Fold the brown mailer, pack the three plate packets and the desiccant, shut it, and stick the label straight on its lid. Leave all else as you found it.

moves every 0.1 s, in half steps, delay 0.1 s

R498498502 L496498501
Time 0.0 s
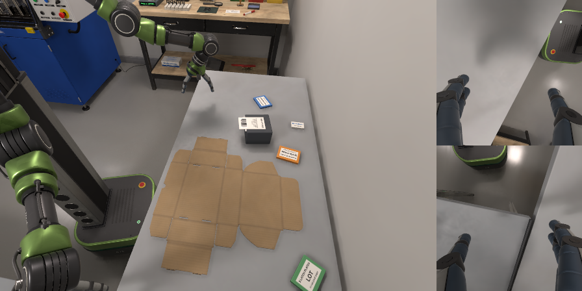C548 R405668269500600500599500514126t500425646i512574647m488574647e373604342 L471667492500600500401500486126t500575645i512426647m488426647e408581483

Lt500502499i500498499m500498499
Lt500510495i500490495m500490495
Lt500520488i500480489m500480489
Lt500523484i500476485m500476485
Lt500518486i500481486m500481486
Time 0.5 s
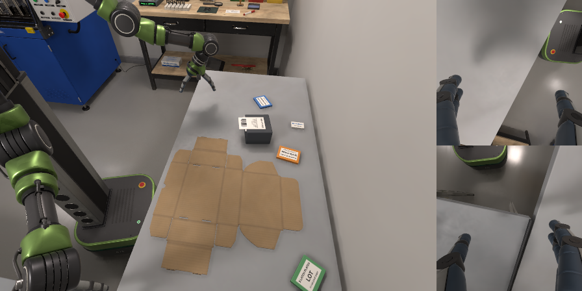C548 R405668269500600500599500514126t500425646i512574647m488574647e373604342 L471667492500600500401500486126t500589638i512412640m488412640e408581483

hold
hold
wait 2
Rt500498499i500503499m500503499 L498498502i500499499m500499499
Rt500490495i500510495m500510495
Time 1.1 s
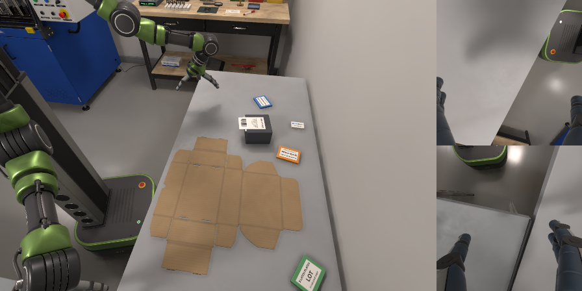C548 R405668269500600500599500514126t500425646i512574647m488574647e373604342 L471667492500600500401500486126t500602628i512399629m488399629e408581483

Rt500480488i500520489m500520489
Rt500476484i500524485m500524485
Rt500482486i500519486m500519486
hold
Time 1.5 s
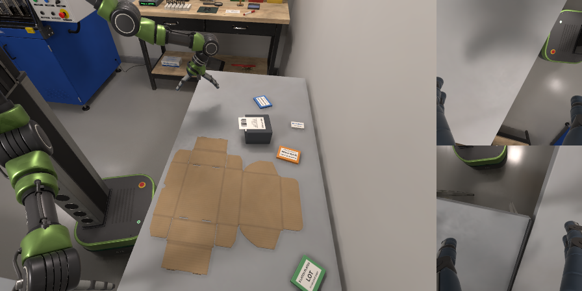C548 R405668269500600500599500514126t500403632i512596635m488596635e373604342 L471667492500600500401500486126t500602628i512399629m488399629e408581483

hold
hold
R500498502
R509496509501498496500 L500500500497500496500
R527494519503496492500 L506500497493500493500
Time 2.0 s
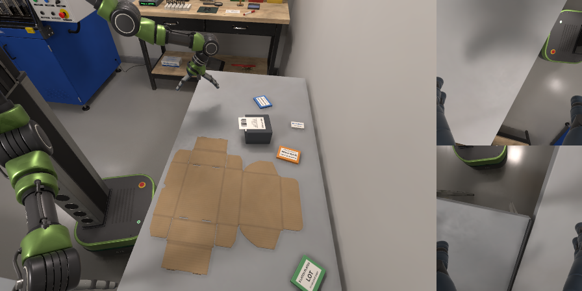C548 R406668270500600500599500514126t500399628i512601629m488601629e373604342 L471667492500600500401500486126t500602628i512399629m488399629e408581483

R553488537508492483500 L513500494488502487500
R580484552511490476500 L521500491483502482500
R598480566516486470500 L529498490479502477500
R607478574518484467500 L535496489476502473500
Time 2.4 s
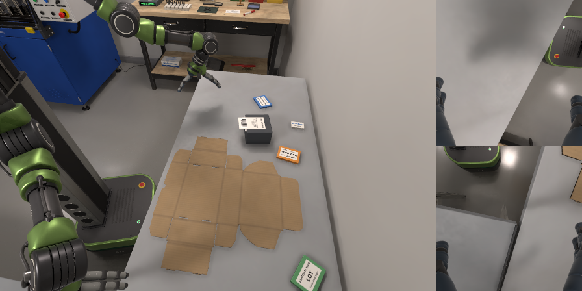C548 R415666275508600504598491518126t500399628i512601629m488601629e374604344 L474667490507600494401506487126t500602628i512399629m488399629e407582484

R610476580520482465500 L539492489474502469500
R610474582520480465500 L541490490474502469500
R610474584521480465500 L541486490475504467500
R610474584521480465500 L539482493477504467500
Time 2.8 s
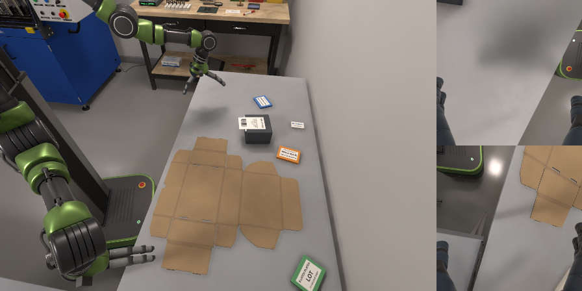C548 R433663288525596516593472525126t500399628i512601629m488601629e375605346 L481667488522595480403519486126t500602628i512399629m488399629e405584486

R608472586522480467500 L539478493477504465500
R607472589522478467500 L540474495477502465500
R605470589522478467500 L540470497479502464500
R603470591523478465500 L538468499479502464500
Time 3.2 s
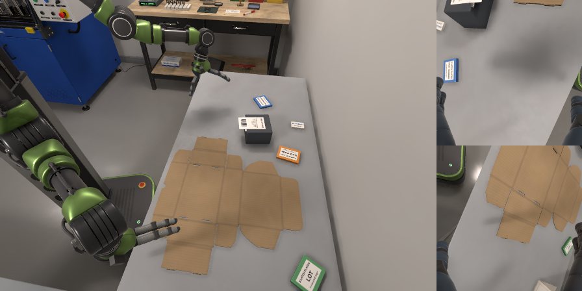C548 R450659301539587530583453531126t500399628i512601629m488601629e378604347 L488663486539587468408535484126t500602628i512399629m488399629e402586488

R603470593524480467500 L538464501481502464500
R601470593526482466500 L537460503483502462500
R601468593526482466500 L535456505483502462500
R599466594526484466500 L533454506485502462500
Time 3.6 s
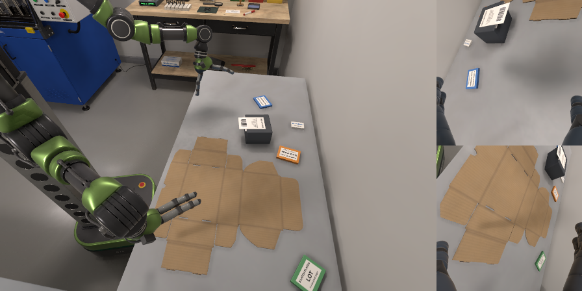C548 R467654316549575545569435532126t500399628i512601629m488601629e381604347 L495657486554574460416551481126t500602628i512399629m488399629e399588489

R598464596526484466500 L531450508485502462500
R597462594528486466500 L530448510487500461500
R596460596528488468500 L528444512487500461500
R596460596530490468500 L526442515489500461500
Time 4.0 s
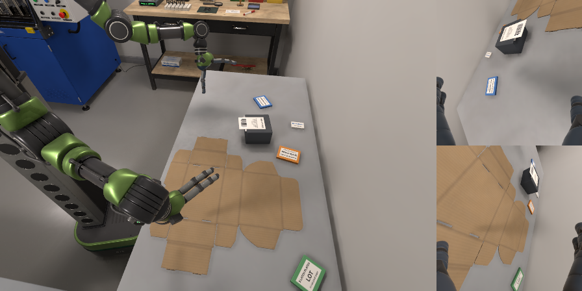C548 R483648332556558559553420527126t500399628i512601629m488601629e386602348 L501650487567558454428565477126t500602628i512399629m488399629e395590491

R596456596530494470500 L525438519490500459500
R594456596530496470500 L521438519490498459500
R594452596532498471500 L519436522492498459500
R592452597532498471500 L517434524493498461500
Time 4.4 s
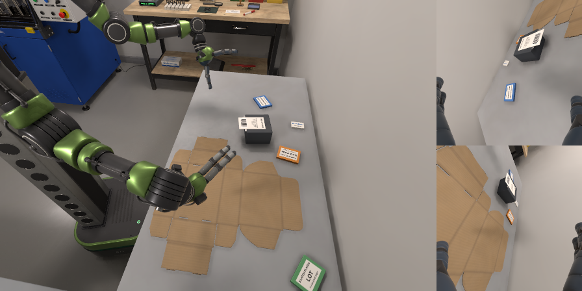C548 R499642347561538569539409515126t500399628i512601629m488601629e392600348 L506640490578540451444578473126t500602628i512399629m488399629e392592492

R591450595535502473500 L513432524493498461500
R589448595535504473500 L510430527495496460500
R590446597537506475500 L508428529494496458500
R586446597537508477500 L504426530496494458500
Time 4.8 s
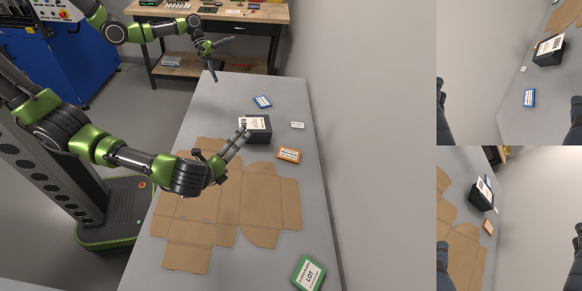C548 R514633363565515574525403498126t500399628i512601629m488601629e399597349 L508629494585520452462587470126t500602628i512399629m488399629e388594493

R584446596538512479500 L500430528497496462500
R577448593536512483500 L498434529497494464500
R563456576530512486500 L497446523498496472500
R546466556523510491500 L496462517499496480500
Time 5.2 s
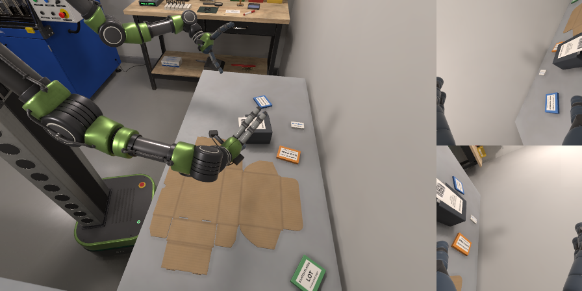C548 R527625378569493572514404477126t500399628i512601629m488601629e407594352 L509617498589502454481593467126t500602628i512399629m488399629e385596493

R525480533 L497476510500498488500
R510490515508504497500
hold
R498498500
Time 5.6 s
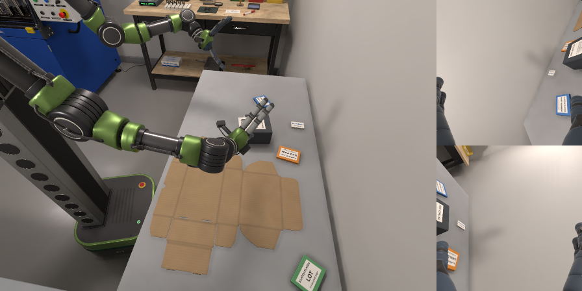C548 R532621383572485568510405469126t500399628i512601629m488601629e411592355 L509614500589496455488594467126t500602628i512399629m488399629e383597494

R498498500500500500500
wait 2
R496498501 L496498499
R494496501 L496496499
hold
